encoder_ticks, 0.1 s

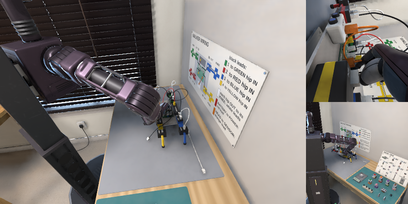R joints 19 78 -80 105 -62 -48 101, 403 -387 87, 58 -42 -70, 80 48 37, 0, tips 7 31 104, 13 50 107, 6 38 53, -8 36 47, -18 35 43. Torso joints 713. Base. Camera -155 -695 646, 64 49 -60, 56 -83 -8
2263,2938,1143,3239,1346,1497,3197,0,7,31,104,13,50,107,6,38,53,-8,36,47,-18,35,43,713,0,0,2048

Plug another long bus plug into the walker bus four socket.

2264,2942,1144,3242,1347,1500,3196,0,14,47,98,17,31,99,6,38,55,-8,36,48,-18,34,43,713,0,0,2048
